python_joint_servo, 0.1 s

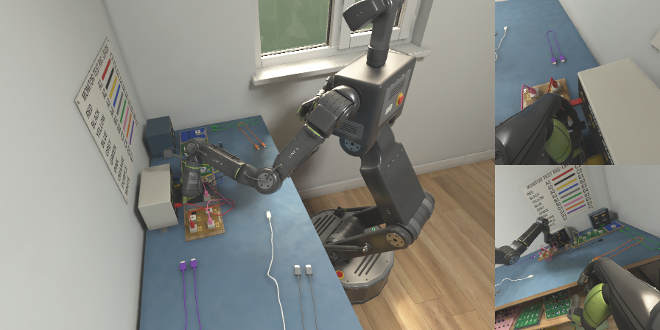R joints 6 36 -29 129 79 -58 29, 276 0 134, -49 72 -49, 82 57 0, 9, tips 18 30 106, 18 64 108, 7 43 74, -10 40 66, -21 39 59. L joints 19 48 6 79 14 -101 140, 427 641 64, 51 22 -83, 78 -53 34, 1, tips 15 -34 107, 19 -56 109, 6 -45 63, -10 -43 55, -22 -42 50. Torso joints 426. Base. Camera -378 1005 898, 56 -52 -65, -72 -68 -9
right.servo_j([0.113, 0.623, -0.499, 2.248, 1.375, -1.010, 0.503])
right.gripper.move(0.009)
right.move_thumb(0.018, 0.030, 0.106)
right.move_index(0.018, 0.064, 0.108)
right.move_middle(0.007, 0.043, 0.074)
right.move_ring(-0.010, 0.040, 0.066)
right.move_little(-0.021, 0.039, 0.059)
left.servo_j([0.331, 0.836, 0.104, 1.379, 0.237, -1.762, 2.441])
left.gripper.move(0.001)
left.move_thumb(0.015, -0.034, 0.107)
left.move_index(0.019, -0.056, 0.109)
left.move_middle(0.006, -0.045, 0.063)
left.move_ring(-0.010, -0.043, 0.055)
left.move_little(-0.022, -0.042, 0.050)
torso.move(0.426)
base.move(0.000, 0.000, 0.000)

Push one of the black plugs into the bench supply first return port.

right.move_thumb(0.017, 0.029, 0.106)
right.move_index(0.017, 0.064, 0.108)
left.servo_j([0.318, 0.833, 0.112, 1.396, 0.236, -1.769, 2.450])
left.gripper.move(0.000)
left.move_thumb(0.020, -0.051, 0.097)
left.move_index(0.022, -0.040, 0.098)
left.move_little(-0.022, -0.042, 0.051)
